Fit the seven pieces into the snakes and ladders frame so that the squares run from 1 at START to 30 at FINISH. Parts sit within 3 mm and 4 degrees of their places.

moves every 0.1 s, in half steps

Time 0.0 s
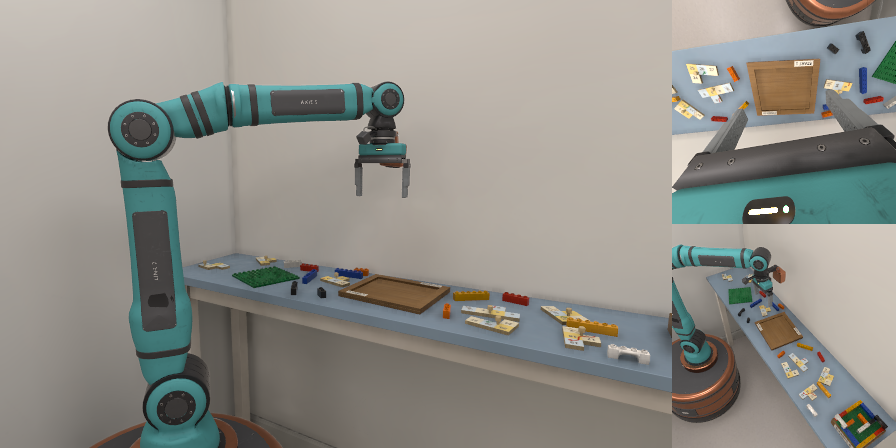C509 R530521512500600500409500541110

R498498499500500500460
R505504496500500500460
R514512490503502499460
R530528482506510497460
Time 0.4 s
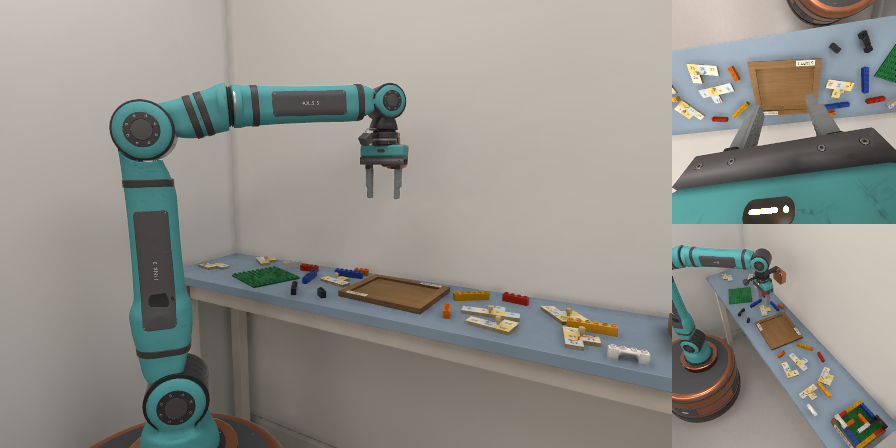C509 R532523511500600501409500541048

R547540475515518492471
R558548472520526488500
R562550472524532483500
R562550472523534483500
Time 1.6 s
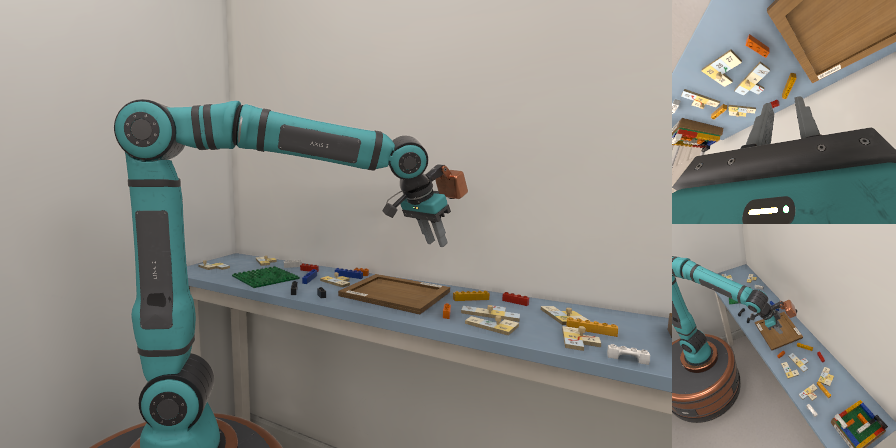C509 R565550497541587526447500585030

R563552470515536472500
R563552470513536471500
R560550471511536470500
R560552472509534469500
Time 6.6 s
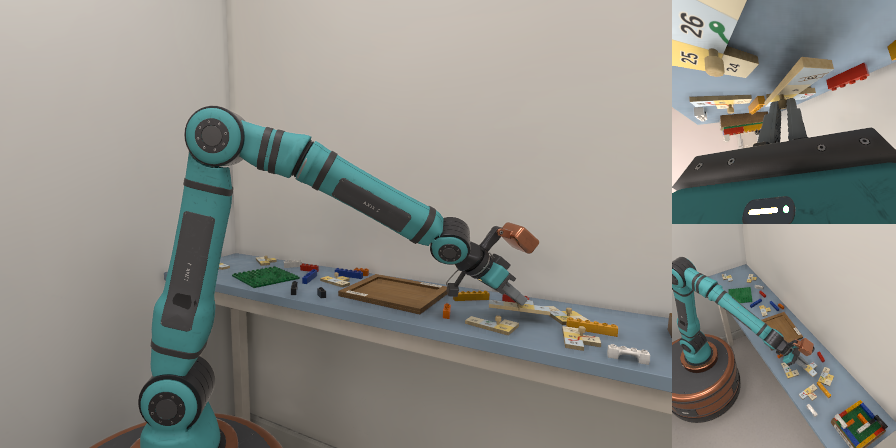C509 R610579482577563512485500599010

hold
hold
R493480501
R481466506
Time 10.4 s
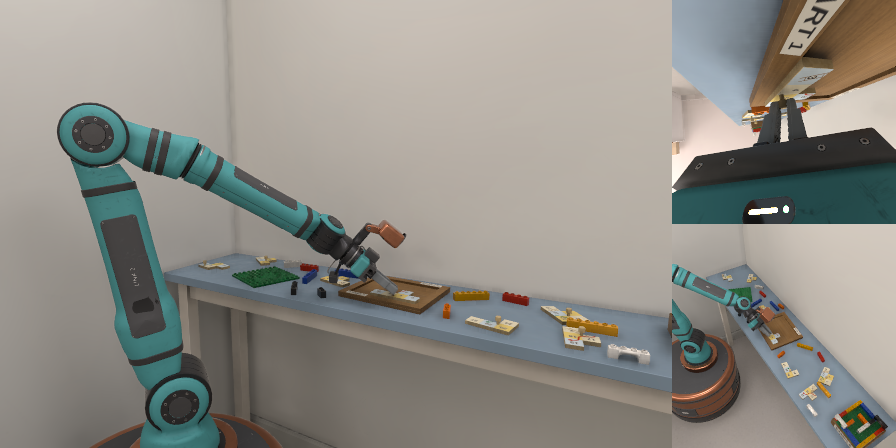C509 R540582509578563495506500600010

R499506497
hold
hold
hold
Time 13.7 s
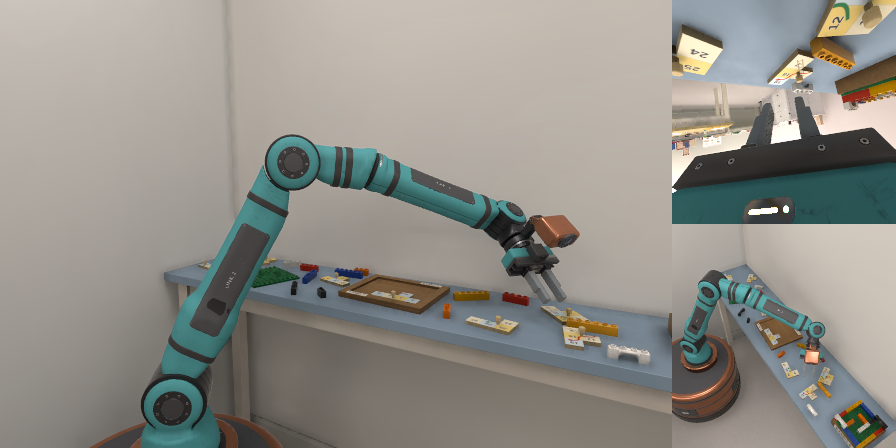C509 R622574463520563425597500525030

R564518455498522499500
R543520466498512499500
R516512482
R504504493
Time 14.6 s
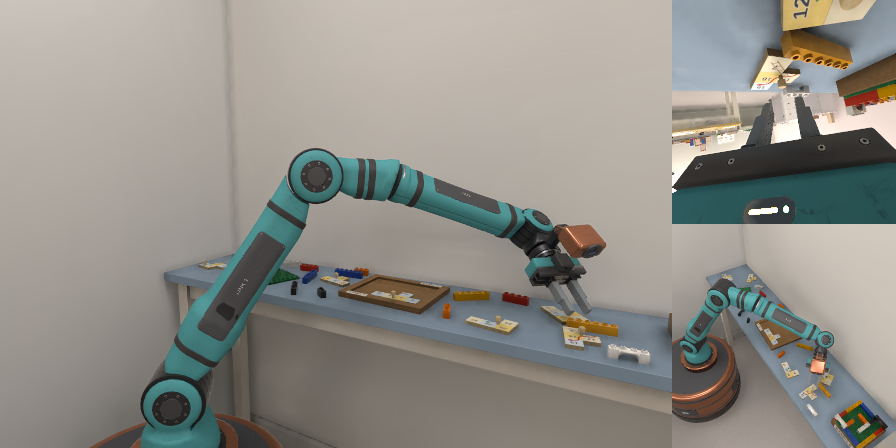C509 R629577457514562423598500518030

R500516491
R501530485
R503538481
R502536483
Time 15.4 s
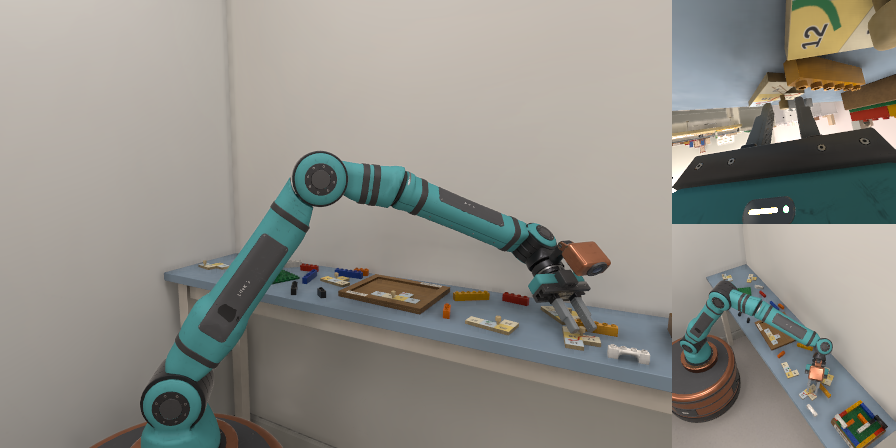C509 R630586454514562423598500518030

R498496499502500501470
hold
hold
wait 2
R498492499
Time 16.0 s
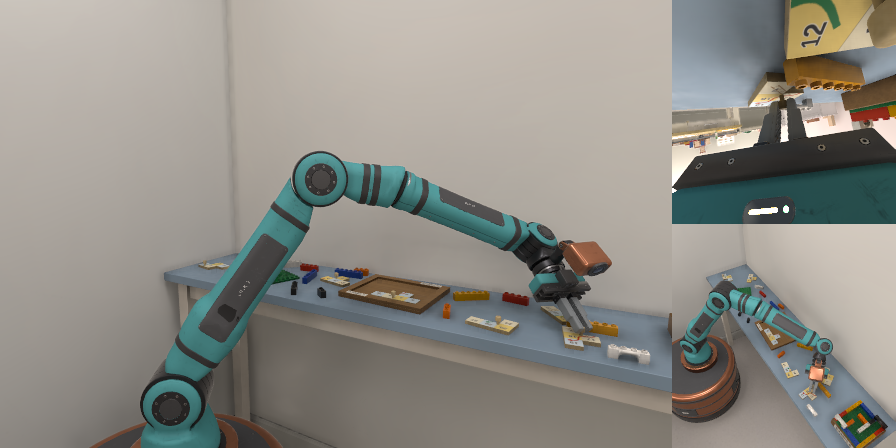C509 R630586453514563423598501518010

R498486499
R498474499
R498466499
R498466499
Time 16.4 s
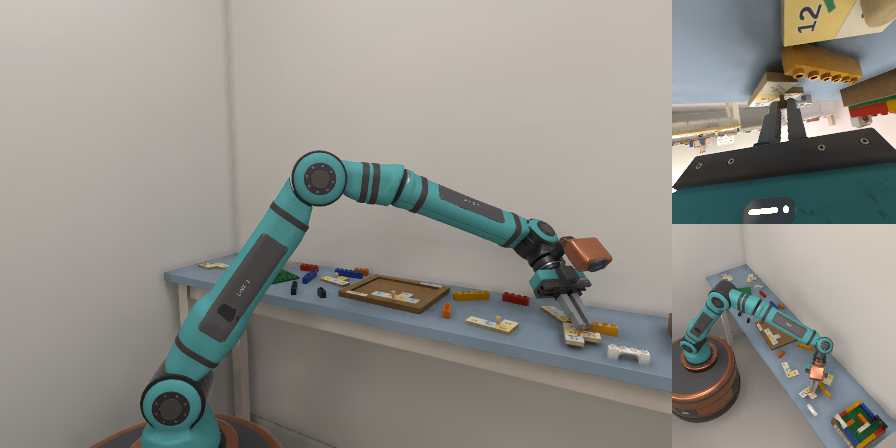C509 R630583453514563423598501518010

R498474499
hold
hold
hold
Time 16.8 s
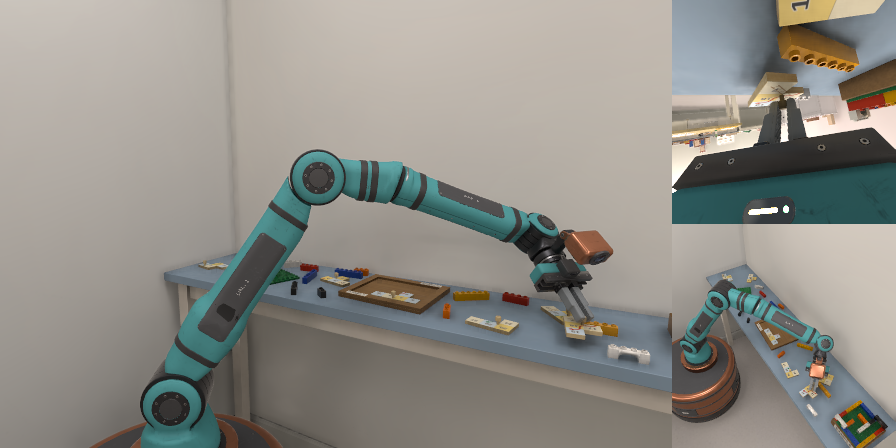C509 R630580453514563423598500518010

R492480503498498499500
R486466509498496499500
R471458521501484498500
R461464532501472498500
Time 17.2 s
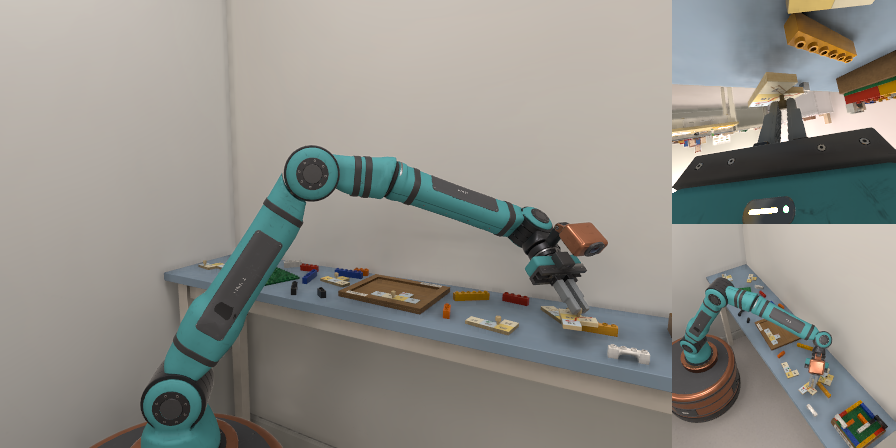C509 R628575456518562424597500523010

R456474536500460500500
R461482536500456500500
R467492533502454501500
R470494532503454499500
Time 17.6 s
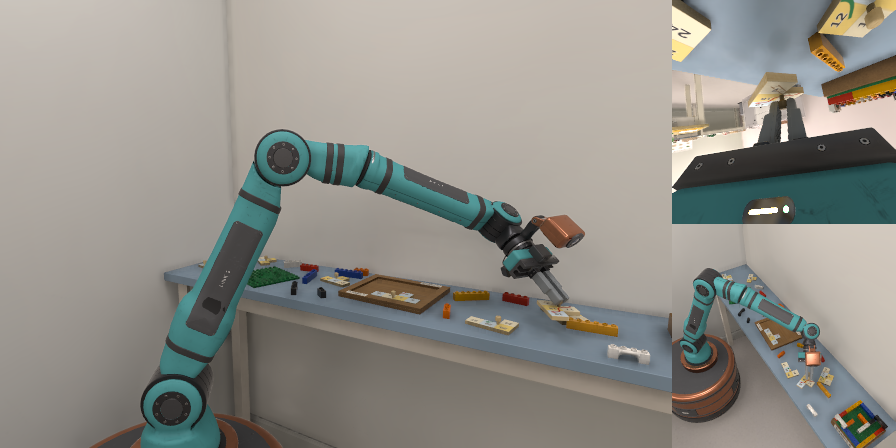C509 R621573462537562431588501547010

R470494532501452498500
R470494532500452500500
R468498531500452500500
R468498531502454501500
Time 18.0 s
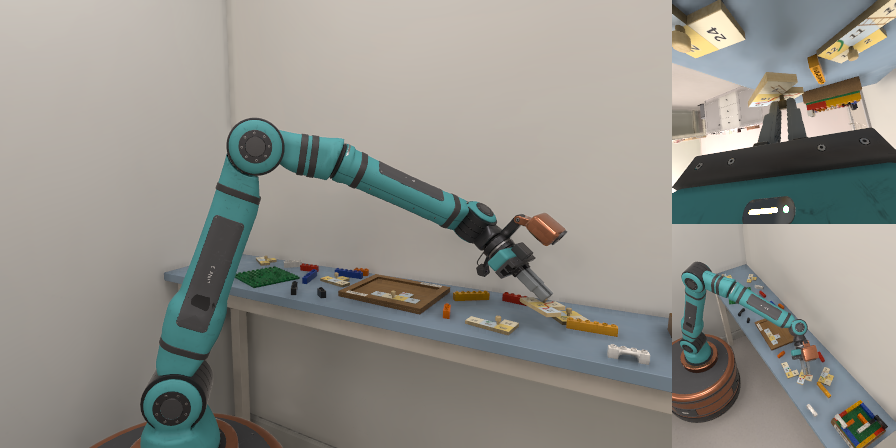C509 R616573467555562444571501571010

R467498533503454499500
R466496534503454499500
R466496534500454500500
R466496534500452500500
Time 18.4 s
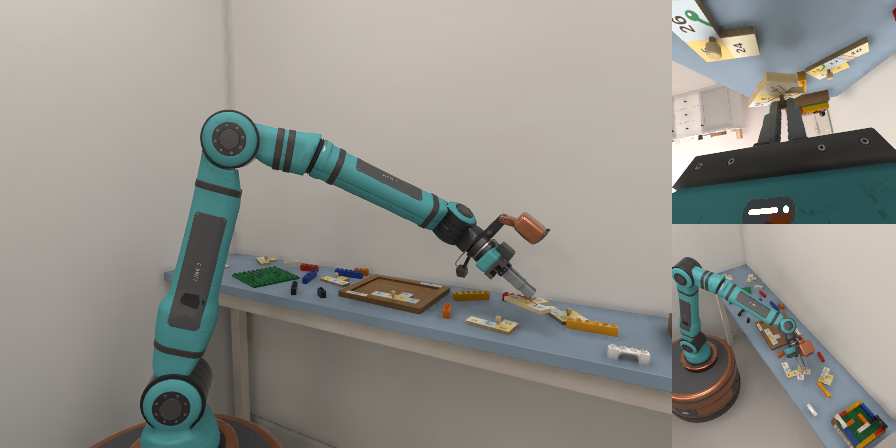C509 R611573473568562462549501587010

R466496534500452500500
R466496534503452499500
R466498534502454501500
R466498534502456501500
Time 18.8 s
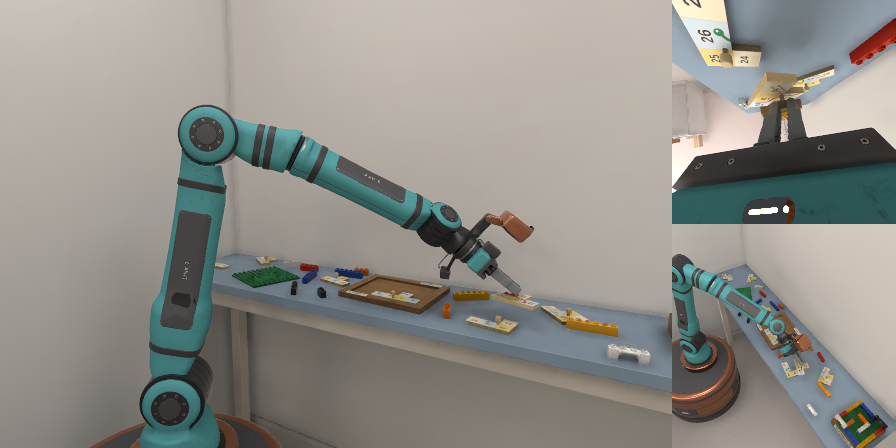C509 R605573480576563483522500598010

R468496531500460500500
R470496527501466498500
R475496521501470498500
R479498518500474500500
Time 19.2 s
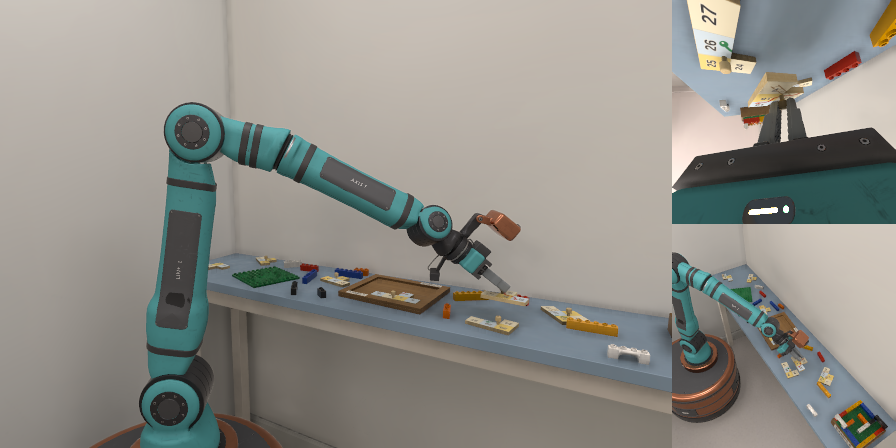C509 R601572484578562499501500600010

R480498517500476500500
R479498518500476500500
R479496518500476500500
R479496518500476500500
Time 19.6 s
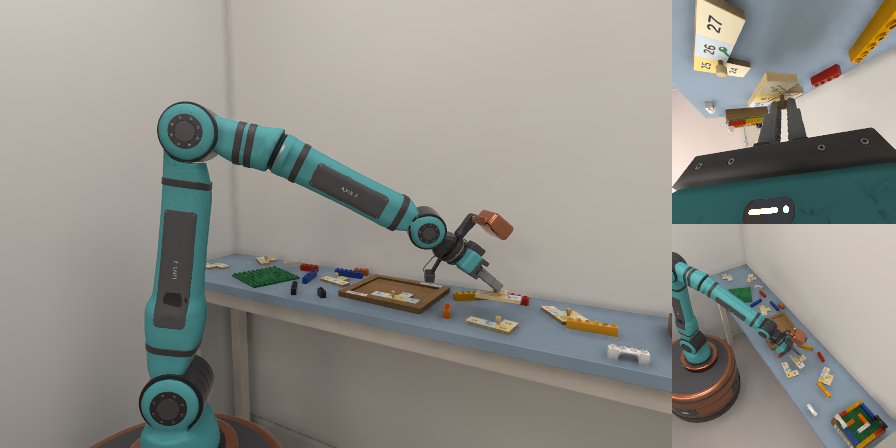C509 R597573487577562510487501599010

R476496519500474500500
R473496522500470500500
R468496526500464500500
R465496532500458500500
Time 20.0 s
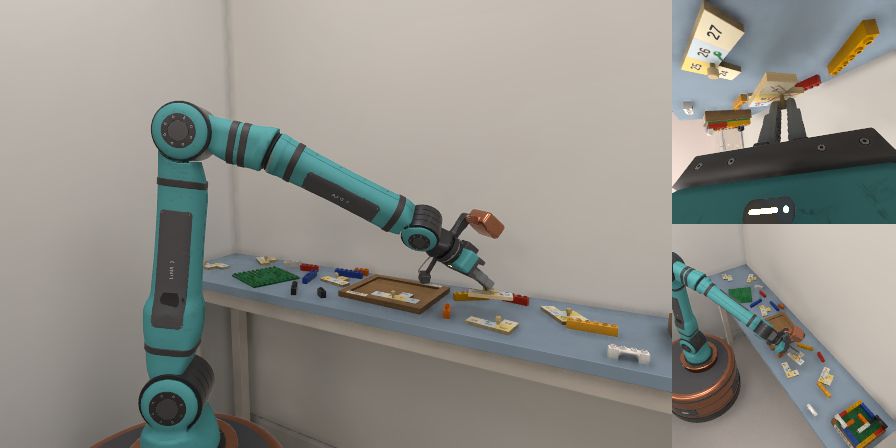C509 R593573492574563524469501595010

R462496534502454501500
R459496535503452499500
R456496536503452499500
R455496535500452500500
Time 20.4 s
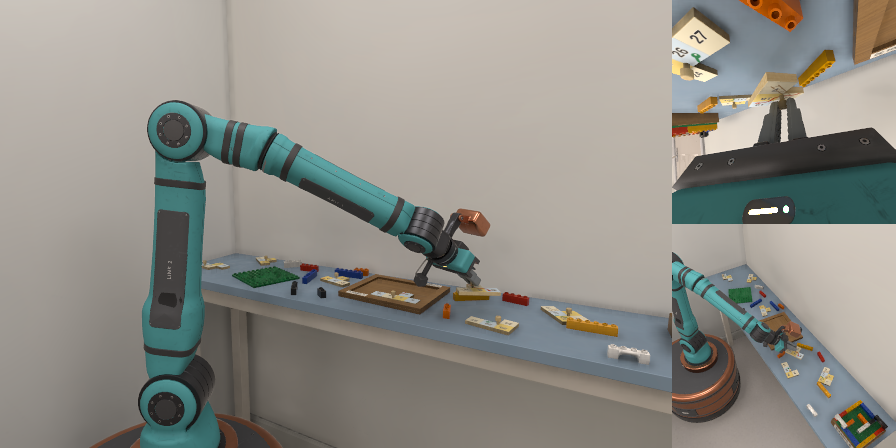C509 R586572498565562544444500583010

R456496533500452500500
R456498533500452500500
R456498533500452500500
R454498532499452502500
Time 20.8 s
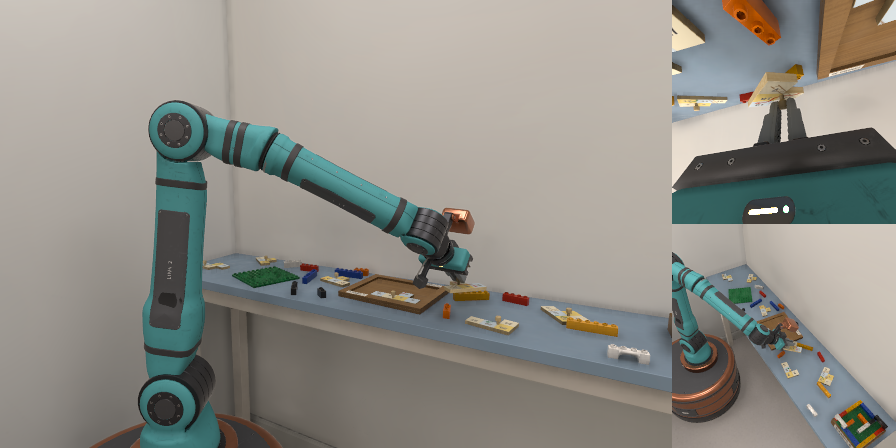C509 R579572504550562560423501564010

R452498531499452502500
R453498530499452502500
R453498530502452501500
R451500529502452501500
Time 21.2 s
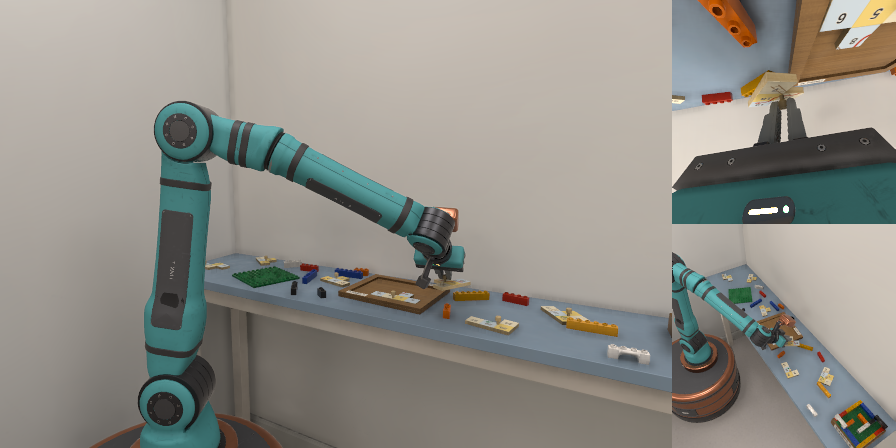C509 R571572509531562572408501539010

R451500529501452503500
R451502529499454502500
R448504531499454502500
R442508533500456500500
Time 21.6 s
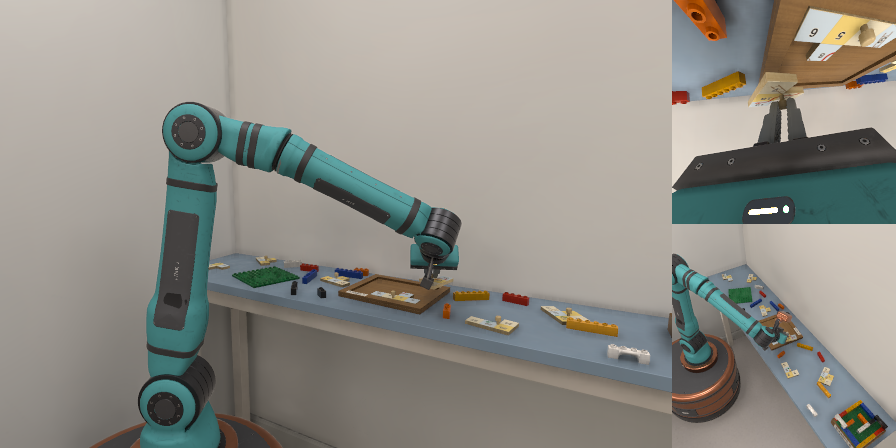C509 R563573515510562578401501512010

R442516533500464500500
R448522531499476502500
R464528522
R481528510
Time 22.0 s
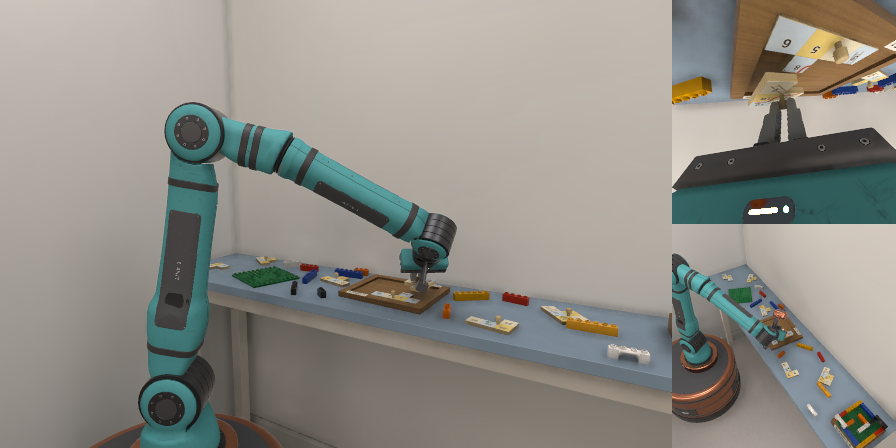C509 R555577520499562578400500499010

R493524501
R497516501
R498506499
hold
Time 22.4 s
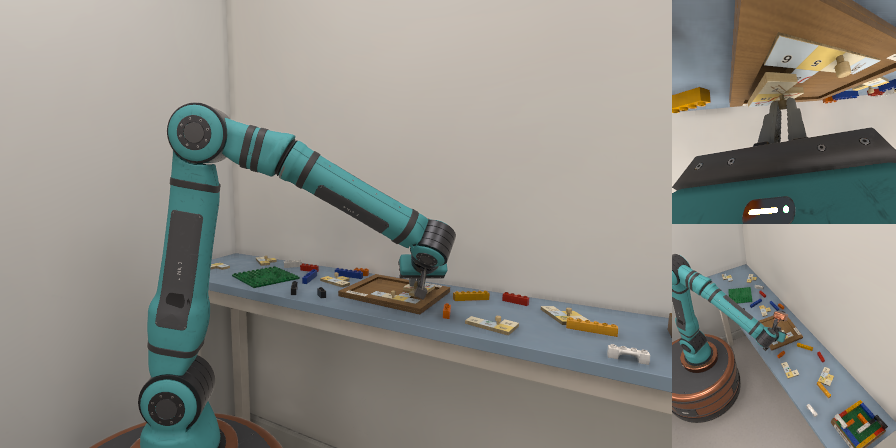C509 R554580520499562578400500499010

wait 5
R498498499
hold
R500500500
R500502500
R498504499
R498506499
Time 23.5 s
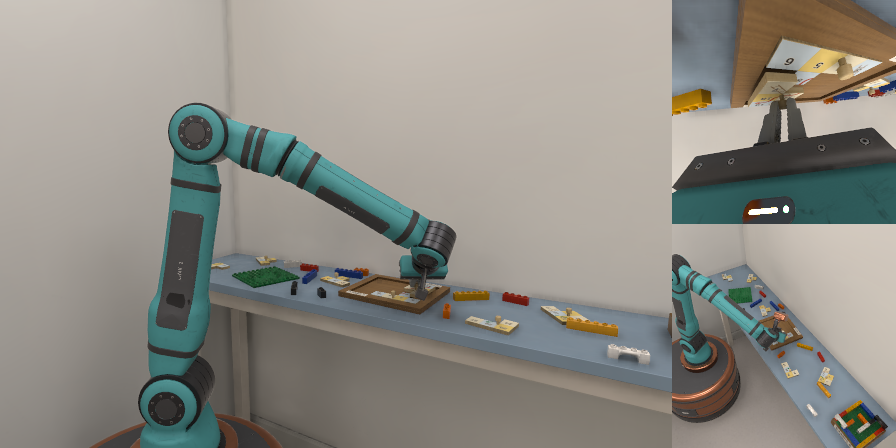C509 R555581520499563578400500499010

R496508498
R497510496
R497508496
R497506496
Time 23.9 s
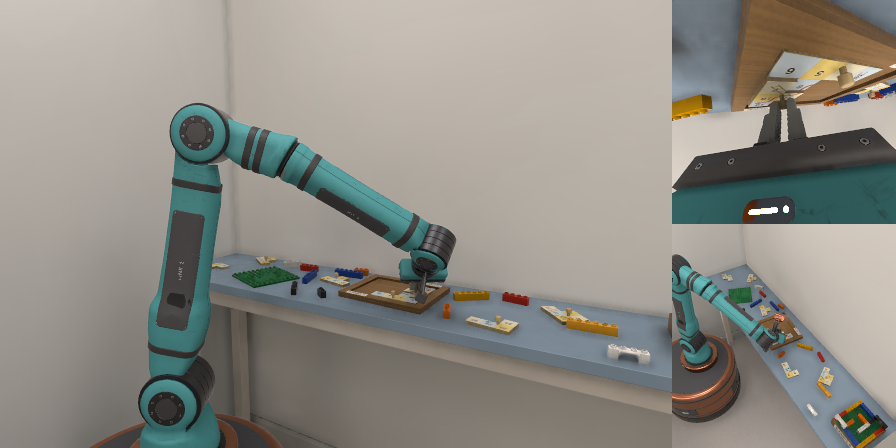C509 R555583520499562578400500499010

hold
hold
hold
R498498499500500500520
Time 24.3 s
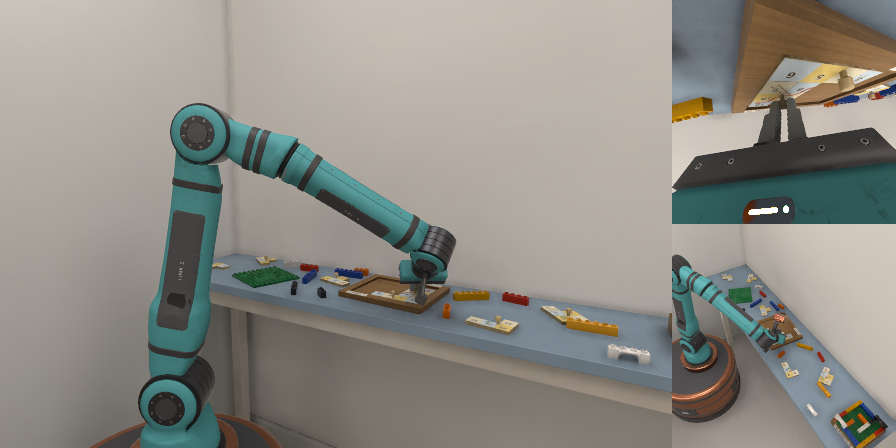C509 R555584519499562578400500499010

hold
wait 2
R496496498
R497486494
R500474487
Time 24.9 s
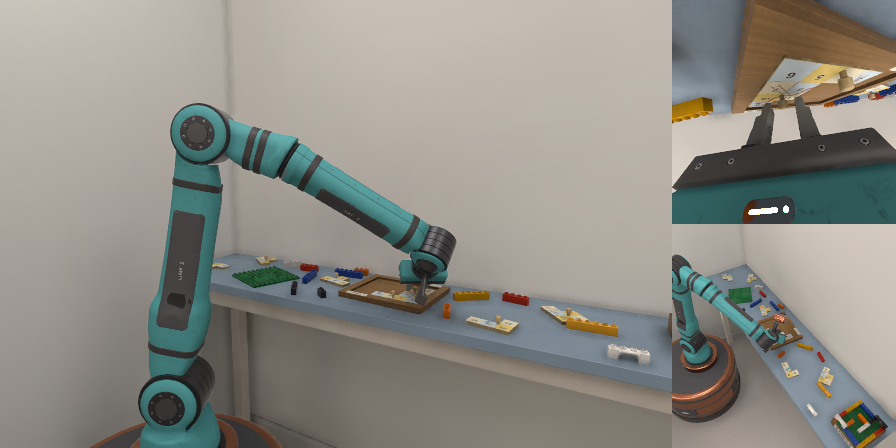C509 R555583519499562578400500499030

R512454472
R531442458
R564446446501504498500
R592460440501506498500
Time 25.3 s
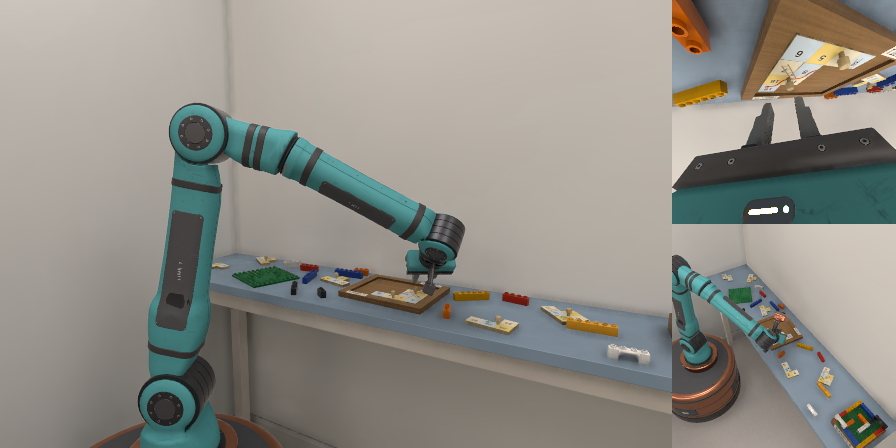C509 R560575513499562578400500499030

R615480440500510500500
R620488443500510500500
R624496445500512500500
R624496445501512498500
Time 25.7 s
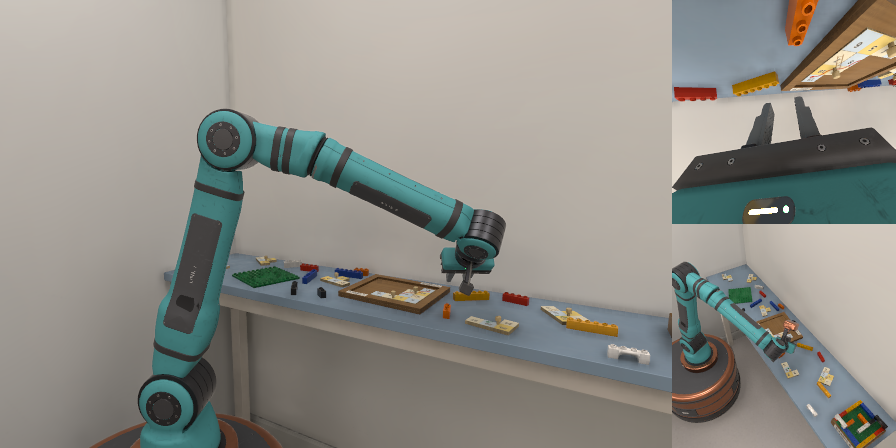C509 R580573503504562578400500505030

R624498445501512498500
R624496445501512498500
R624498445500512500500
R624496445498512499500
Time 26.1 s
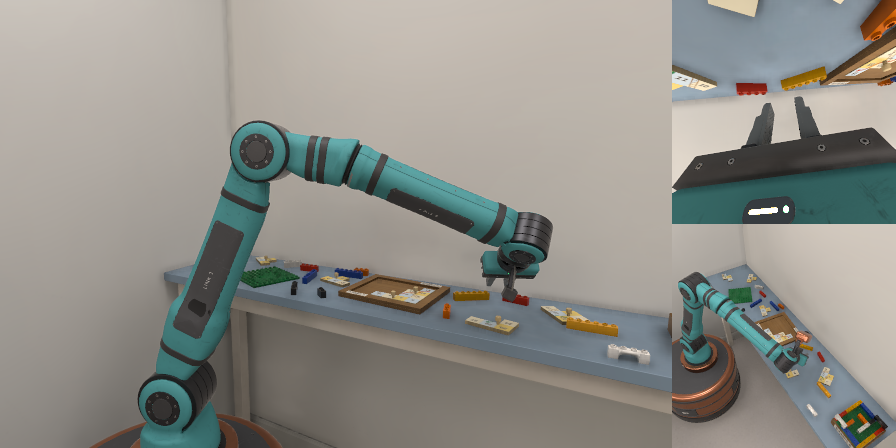C509 R603573494509562578401500512030

R624498443498512499500
R623498447501512498500
R622504448501512498500
R614510456501510498500
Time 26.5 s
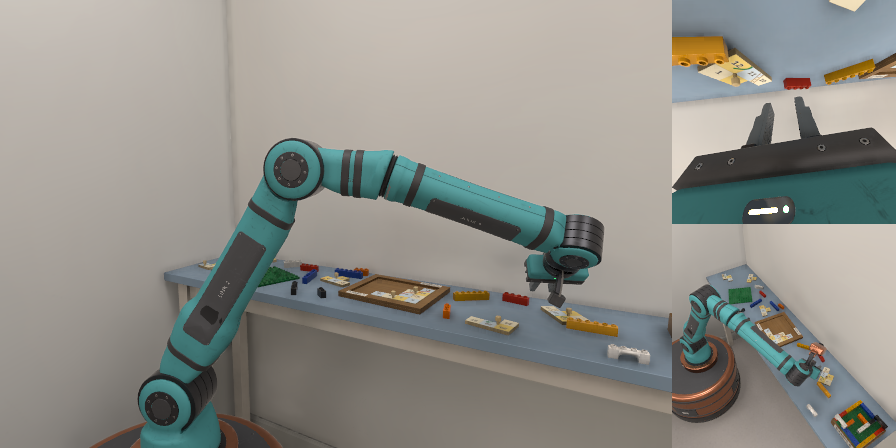C509 R625573484514562577402500519030

R587518471
R556524488501504498500
R525516500
R506506501
